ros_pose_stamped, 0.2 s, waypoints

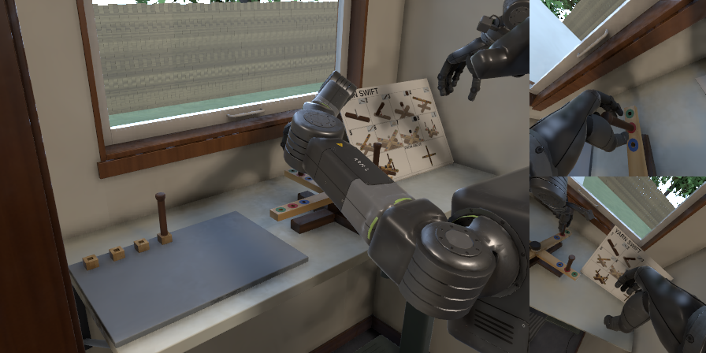R 442 -311 1183, 0 0 -100, 100 8 0, 58, tips 15 10 124, 21 83 125, 4 83 125, -12 83 122, -27 86 109. L 670 -3 1004, 0 0 -100, -92 -38 0, 32, tips 15 -23 125, 24 -70 125, 6 -70 125, -10 -41 65, -22 -40 58. Base. Camera -246 672 1406, 79 -48 -37, -52 -85 -1
right_pose: {position: {x: 0.4422, y: -0.3114, z: 1.1826}, orientation: {x: 0.679, y: 0.734, z: 0.000, w: 0.002}}
right_gripper: {position: 0.0576}
right_thumb: {thumb_x: 0.0151, thumb_y: 0.0104, thumb_z: 0.1243}
right_index: {index_x: 0.0210, index_y: 0.0831, index_z: 0.1253}
right_middle: {middle_x: 0.0038, middle_y: 0.0831, middle_z: 0.1253}
right_ring: {ring_x: -0.0122, ring_y: 0.0834, ring_z: 0.1217}
right_little: {little_x: -0.0274, little_y: 0.0860, little_z: 0.1093}
left_pose: {position: {x: 0.6704, y: -0.0033, z: 1.0039}, orientation: {x: -0.831, y: 0.556, z: -0.001, w: 0.001}}
left_gripper: {position: 0.0316}
left_thumb: {thumb_x: 0.0153, thumb_y: -0.0232, thumb_z: 0.1248}
left_index: {index_x: 0.0236, index_y: -0.0695, index_z: 0.1251}
left_middle: {middle_x: 0.0060, middle_y: -0.0701, middle_z: 0.1253}
left_ring: {ring_x: -0.0099, ring_y: -0.0408, ring_z: 0.0646}
left_little: {little_x: -0.0219, little_y: -0.0402, little_z: 0.0581}
base: {forward: 0.0000, left: 0.0000, turn_left: 0.000}

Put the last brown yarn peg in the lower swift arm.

right_pose: {position: {x: 0.4422, y: -0.3115, z: 1.1826}, orientation: {x: 0.679, y: 0.734, z: 0.000, w: 0.003}}
right_thumb: {thumb_x: 0.0152, thumb_y: 0.0097, thumb_z: 0.1244}
right_index: {index_x: 0.0210, index_y: 0.0836, index_z: 0.1253}
right_middle: {middle_x: 0.0038, middle_y: 0.0838, middle_z: 0.1253}
right_ring: {ring_x: -0.0122, ring_y: 0.0832, ring_z: 0.1217}
right_little: {little_x: -0.0273, little_y: 0.0860, little_z: 0.1093}
left_gripper: {position: 0.0314}
left_thumb: {thumb_x: 0.0154, thumb_y: -0.0239, thumb_z: 0.1248}
left_index: {index_x: 0.0233, index_y: -0.0695, index_z: 0.1251}
left_middle: {middle_x: 0.0059, middle_y: -0.0702, middle_z: 0.1252}
left_ring: {ring_x: -0.0099, ring_y: -0.0398, ring_z: 0.0661}
left_little: {little_x: -0.0209, little_y: -0.0392, little_z: 0.0591}
base: {forward: 0.0000, left: 0.0001, turn_left: 0.000}
